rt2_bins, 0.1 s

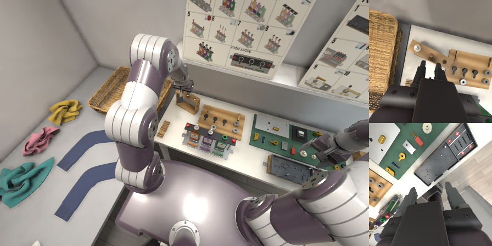R 376 -394 216, 0 1 -100, -53 -85 -1, 74. L 548 228 192, 41 2 -91, 5 -100 -1, 25. Base. Camera 6 24 822, 47 19 -86, 36 -93 0

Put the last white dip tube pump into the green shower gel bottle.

0 128 128 128 128 128 128 55 136 138 127 128 126 134 186 128 128 128
